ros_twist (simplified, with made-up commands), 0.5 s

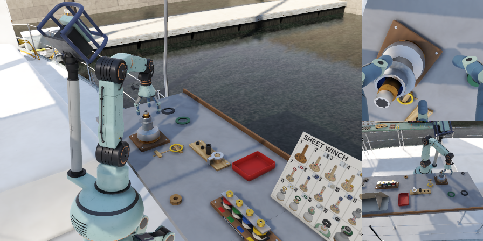R 327 123 160, -2 0 -100, 95 -33 -2, 103, tips 0 -60 147, 51 30 147, -51 30 147. Base. Camera -743 -1010 941, 67 56 -49, 62 -78 -5

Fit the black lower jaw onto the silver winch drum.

twist: {linear: {x: 0.233, y: 0.103, z: -0.071}, angular: {x: 0.02, y: 0.01, z: 0.05}}
gripper: {position: 0.104}
thumb: {thumb_x: 0.000, thumb_y: 0.000, thumb_z: 0.000}
index: {index_x: 0.000, index_y: 0.000, index_z: 0.000}
middle: {middle_x: 0.000, middle_y: 0.000, middle_z: 0.000}
cmd_vel: {linear: {x: 0.000, y: 0.000}, angular: {z: 0.000}}
